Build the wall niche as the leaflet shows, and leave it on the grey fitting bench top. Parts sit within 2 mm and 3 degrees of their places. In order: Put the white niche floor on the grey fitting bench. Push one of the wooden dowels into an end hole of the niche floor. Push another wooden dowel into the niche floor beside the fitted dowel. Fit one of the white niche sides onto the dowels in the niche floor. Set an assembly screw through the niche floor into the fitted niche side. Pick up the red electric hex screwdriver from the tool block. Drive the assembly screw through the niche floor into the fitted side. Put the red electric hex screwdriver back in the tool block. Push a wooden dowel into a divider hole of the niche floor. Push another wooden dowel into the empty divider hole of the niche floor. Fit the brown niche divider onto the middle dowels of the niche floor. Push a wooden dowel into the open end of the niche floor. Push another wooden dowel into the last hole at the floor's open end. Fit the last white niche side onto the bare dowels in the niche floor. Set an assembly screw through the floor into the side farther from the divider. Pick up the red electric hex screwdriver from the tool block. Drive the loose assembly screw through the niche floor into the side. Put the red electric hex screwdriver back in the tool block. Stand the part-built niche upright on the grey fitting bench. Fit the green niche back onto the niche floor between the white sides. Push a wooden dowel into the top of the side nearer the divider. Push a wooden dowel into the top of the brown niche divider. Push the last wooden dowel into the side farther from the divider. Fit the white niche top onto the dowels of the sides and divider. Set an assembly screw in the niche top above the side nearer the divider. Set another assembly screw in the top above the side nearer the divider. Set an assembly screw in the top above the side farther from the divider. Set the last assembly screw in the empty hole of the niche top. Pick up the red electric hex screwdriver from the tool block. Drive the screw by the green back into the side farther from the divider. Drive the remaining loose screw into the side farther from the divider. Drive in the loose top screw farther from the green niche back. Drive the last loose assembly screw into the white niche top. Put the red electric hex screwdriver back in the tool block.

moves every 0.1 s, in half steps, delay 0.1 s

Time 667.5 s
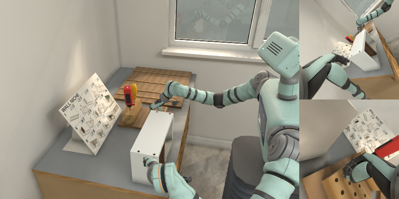C531 R501705539500600500400500490000t513534603i520546605m505545604e594683548 L496665396491597524534526410081t512510603i520411604m505410606e558672340

R502488501
R502472501
R504460501
R504454501
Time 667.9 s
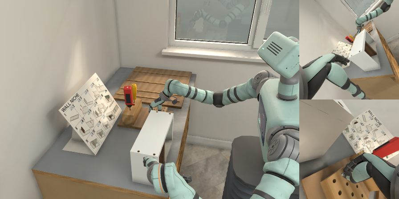C531 R501701539500600500400500490000t513534603i520546605m505545604e593682548 L496665396491597524534526410081t512510603i520411604m505410606e559672340

R502450501
R502442501
R502430501
R502412501500498500500
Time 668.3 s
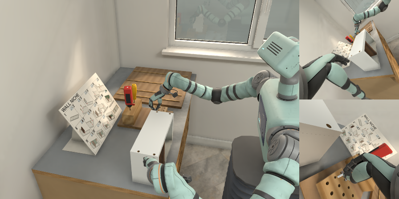C531 R501690539500600500400500490000t513534603i520546605m505545604e591678551 L496665396491597524534526410081t512510603i520411604m505410606e559672340

R502400499498494499500
R502396494500494500500e465446507
R499404479500494500500e461448498
R492420450500490500500e457454489
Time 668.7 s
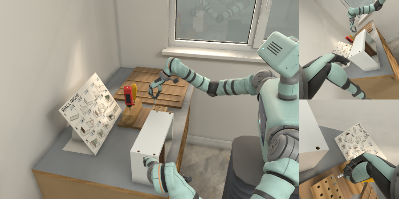C531 R501668538500600500401500487000t512534603i520546605m505545604e584667554 L496665396491597524534526410081t512510603i520411604m505410606e559672340

R487446424500488500500e455468474
R483474407500488500500
R483490398500488500500
R483496398498488499500
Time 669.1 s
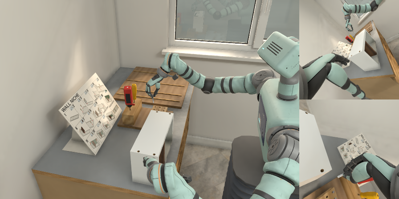C531 R497659520500600501402500478000t512534603i520546605m505545604e575659549 L496665396491597524534526410081t512510603i520411604m505410606e559672340

R483498398498488501500
R483498398499488502500e462500440
R483498400500488500500e463496435
R483498400498488499500e467490436
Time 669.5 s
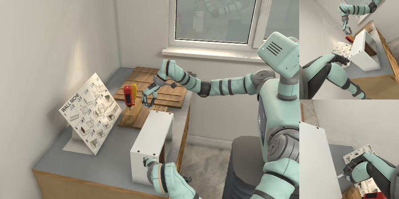C531 R493659497500600501405500469000t512534603i520546605m505545604e567658538 L496666396491597524534526410081t512510603i520411604m505410606e558672340

R483494398498488501500e469486436
R485496399499488502500e472486435
R485498401499488502500
R483496400499488502500e477470436
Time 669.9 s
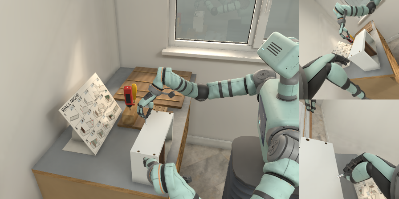C531 R489659474501600500408501461000t512534603i520546605m505545604e560655523 L496665396491597524534526410081t512510603i520411604m505410606e558672340

R483496398499488502500e479452447
R485496401498490501500e481446447
R485496407498490501500e486456434
R485498415498490501500e492466428
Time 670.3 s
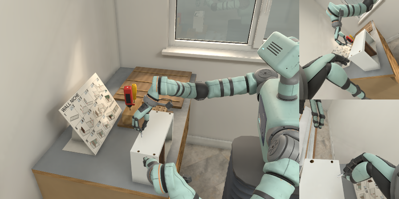C531 R485659451501600501412501453000t512534603i520546605m505545604e555646510 L496665396491597524534526410081t512510603i520411604m505410606e559672340

R490504435499490502500
R497514466499492502500
R501516490498494501500
R501508502
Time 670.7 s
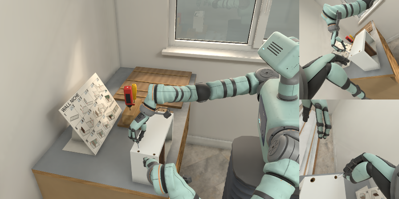C531 R482662439500600501415500447000t512534603i520546605m505545604e554641498 L496666396491597524534526410081t512510603i520411604m505410606e559672340

R503500505
hold
hold
hold
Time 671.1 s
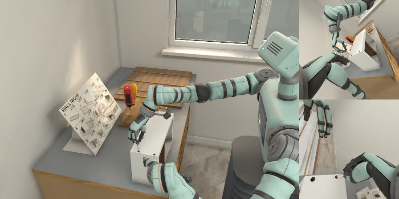C531 R482663439500600500416500446000t512534603i520546605m505545604e554642498 L496665396491597524534526410081t512510603i520411604m505410606e559672340

hold
hold
Rt501504499i499495498
hold
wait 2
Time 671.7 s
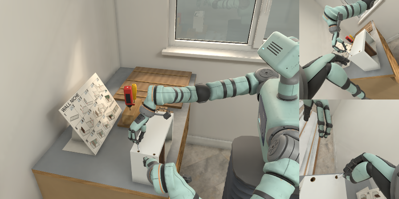C531 R482663439500600500416500446000t512534603i519545605m505545604e554642498 L496665396491597524534526410081t512510603i520411604m505410606e559672340

hold
hold
R505496503
hold
hold
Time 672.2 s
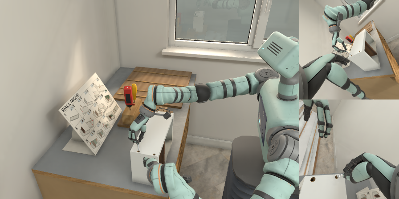C531 R482663439500600500416500446000t512534603i519545604m505545604e554642498 L496665396491597524534526410081t512510603i520411604m505410606e559672340

hold
R503498503499500502500
R503502503497500503500
R503502503
R503502503497500503500
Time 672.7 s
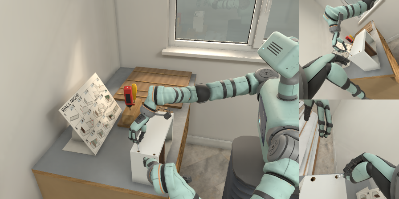C531 R482663439499600499416498446000t512534603i519545604m505545604e555643499 L496665396491597524534526410081t512510603i520411604m505410606e559672340

R503504503497500503500
R503506503498500501500
R503508503
R504510501
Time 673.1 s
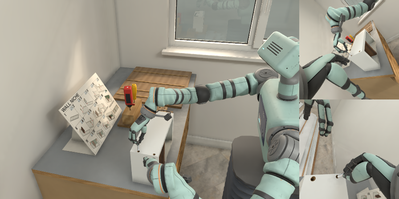C531 R482665440497600497416496446000t512534603i519545604m505545604e555645500 L496665396491597524534526410081t512510603i520411604m505410606e559672340

R504512501
R504512501
R504512501
R504510501
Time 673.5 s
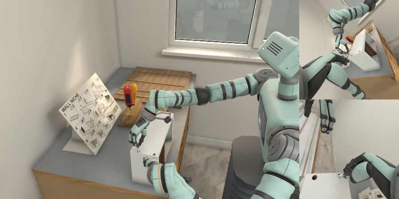C531 R482668439497600497416496446000t512534603i519545604m505545604e555647501 L496665396491597524534526410081t512510603i520411604m505410606e559672340

hold
R503498503
hold
hold
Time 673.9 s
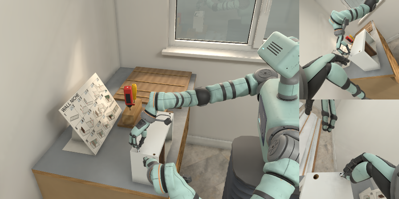C531 R482670439497600497416496446000t512534603i519545604m505545604e556648501 L496665396491597524534526410081t512510603i520411604m505410606e559672340

hold
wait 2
Rt501502499i500498499m500499500
Rt500501500i500499500m500499500
Rt500499500i500501500m500501500
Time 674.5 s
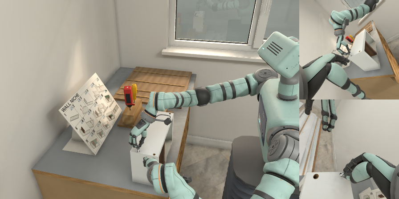C531 R482670440497600497416496446000t512534603i520545604m505545604e556648501 L496665396491597524534526410081t512510603i520411604m505410606e559672340

Rt500498500i500502500m500502500
Rt500498500i500503500m500503500
Rt500497500i500503500m500504500
Rt500493500i500507500m500508500
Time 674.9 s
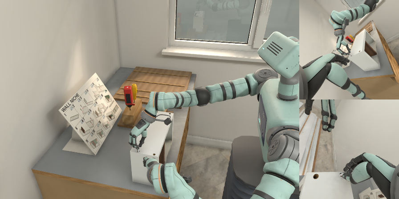C531 R482670440497600497416496446003t512532604i520547605m505547604e556648501 L496665396491597524534526410081t512510603i520411604m505410606e559672340

Rt500493501m500507501
Ri500505501
Rt501497501
Rt501498500m500501500
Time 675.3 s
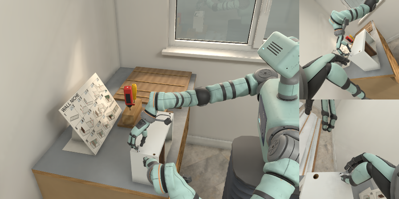C531 R482670440497600497416496446016t512525604i520554605m505554605e556648501 L496665396491597524534526410081t512510603i520411604m505410606e559672340

Rm500501500
Rt500499500
hold
hold
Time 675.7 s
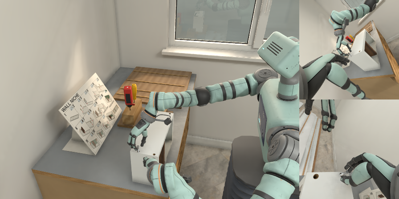C531 R482670440497600497416496446019t513523604i520555606m505555605e556648501 L496665396491597524534526410081t512510603i520411604m505410606e559672340

hold
hold
R504492501
R504476501
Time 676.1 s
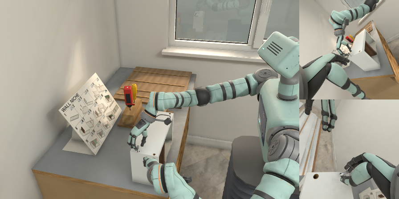C531 R482670440497600497416496446020t513523605i520555606m505555605e556648501 L496665396491597524534526410081t512510603i520411604m505410606e559672340

R505458505500502500500
R507454527500508500500
R509460552500514500500
R512476580501516498500e503500561
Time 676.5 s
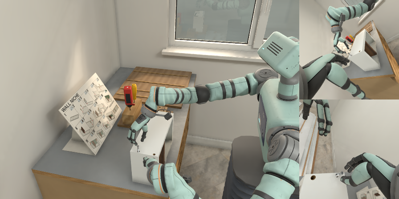C531 R483663442497600497414496449020t513523605i520555606m505555605e555645502 L496665396491597524534526410081t512510603i520411604m505410606e559672340

R513490599501514498500e507508576
R514496605501512498500
R516498604501510498500
R517498602501510498500
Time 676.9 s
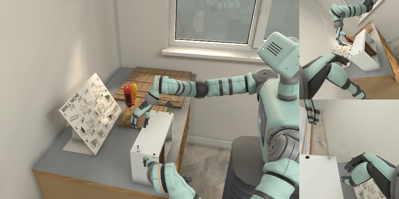C531 R485660462497600498409497458020t513523605i520555606m505555605e557647518 L496665396491597524534526410081t512510603i520411604m505410606e558672340

R516498604501512498500
R516496604501512498500
R514498603502512499500
R514498605502512499500
